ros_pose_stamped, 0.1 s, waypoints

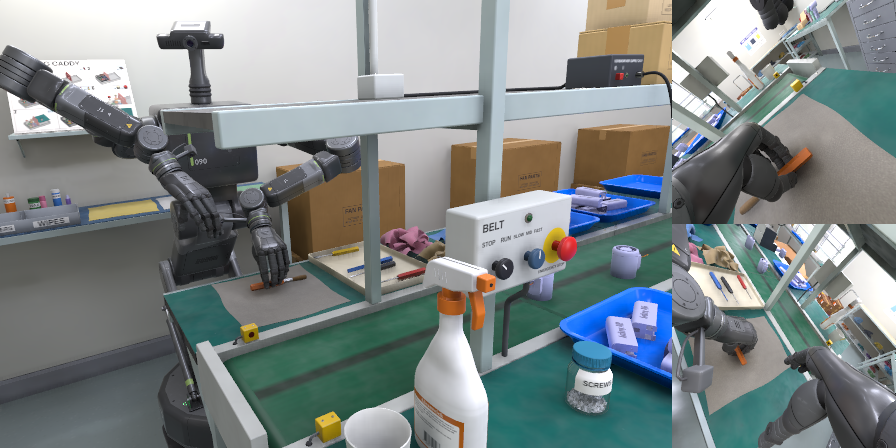R 420 -150 174, 0 0 -100, 86 50 0, 96, tips 15 -12 123, 21 106 124, 4 106 125, -13 107 122, -28 104 102. L 463 -10 19, 21 -3 -98, -97 13 -21, 11, tips 17 -31 124, 22 -58 126, 4 -57 125, -13 -54 122, -27 -53 109. Base. Camera 1483 -398 461, -83 48 -27, 51 86 -5
right_pose: {position: {x: 0.4196, y: -0.1496, z: 0.1743}, orientation: {x: -0.499, y: -0.867, z: 0.000, w: 0.000}}
right_gripper: {position: 0.0960}
right_thumb: {thumb_x: 0.0149, thumb_y: -0.0120, thumb_z: 0.1231}
right_index: {index_x: 0.0211, index_y: 0.1057, index_z: 0.1242}
right_middle: {middle_x: 0.0039, middle_y: 0.1063, middle_z: 0.1253}
right_ring: {ring_x: -0.0126, ring_y: 0.1067, ring_z: 0.1216}
right_little: {little_x: -0.0282, little_y: 0.1044, little_z: 0.1022}
left_pose: {position: {x: 0.4633, y: -0.0103, z: 0.0185}, orientation: {x: -0.653, y: 0.750, z: -0.080, w: 0.070}}
left_gripper: {position: 0.0115}
left_thumb: {thumb_x: 0.0168, thumb_y: -0.0313, thumb_z: 0.1245}
left_index: {index_x: 0.0217, index_y: -0.0584, index_z: 0.1261}
left_middle: {middle_x: 0.0045, middle_y: -0.0571, middle_z: 0.1254}
left_ring: {ring_x: -0.0128, ring_y: -0.0544, ring_z: 0.1218}
left_little: {little_x: -0.0272, little_y: -0.0528, little_z: 0.1094}
base: {forward: 0.0000, left: 0.0000, turn_left: 0.000}

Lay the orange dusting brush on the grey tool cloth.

right_pose: {position: {x: 0.4197, y: -0.1487, z: 0.1744}, orientation: {x: -0.499, y: -0.867, z: 0.000, w: -0.001}}
left_pose: {position: {x: 0.4631, y: -0.0098, z: 0.0167}, orientation: {x: -0.655, y: 0.748, z: -0.079, w: 0.071}}
left_gripper: {position: 0.0000}
left_thumb: {thumb_x: 0.0158, thumb_y: -0.0343, thumb_z: 0.1235}
left_index: {index_x: 0.0207, index_y: -0.0604, index_z: 0.1251}
left_middle: {middle_x: 0.0045, middle_y: -0.0621, middle_z: 0.1254}
left_ring: {ring_x: -0.0128, ring_y: -0.0624, ring_z: 0.1217}
left_little: {little_x: -0.0282, little_y: -0.0618, little_z: 0.1094}
base: {forward: 0.0003, left: 0.0000, turn_left: -0.001}
